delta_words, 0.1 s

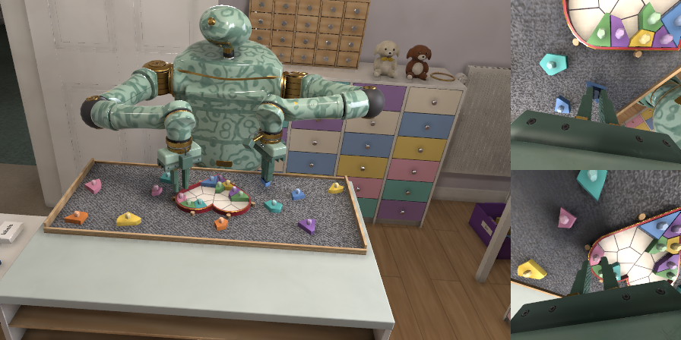R -170 668 1027, 0 100 0, 80 0 60, 20. L 77 670 1112, 0 100 0, -49 0 87, 13. Base. Camera 734, 3 51 86, 100 -6 0

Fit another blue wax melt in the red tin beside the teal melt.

R left 9 up 3 away 3 cw 13 L left 15 up 12 near 8 ccw 1 close 4
